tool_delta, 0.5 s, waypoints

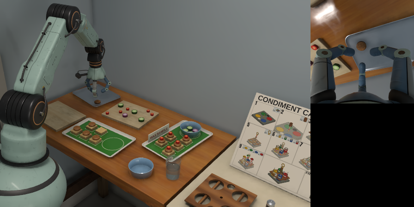R -271 808 1575, 0 100 0, 4 0 100, 40, tips 0 -28 133, 25 14 133, -25 14 133. Base. Camera 1663, 1 48 88, 100 -3 0

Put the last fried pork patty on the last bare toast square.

R497498550500500500499t500500500i501501500m500500500 B500500500
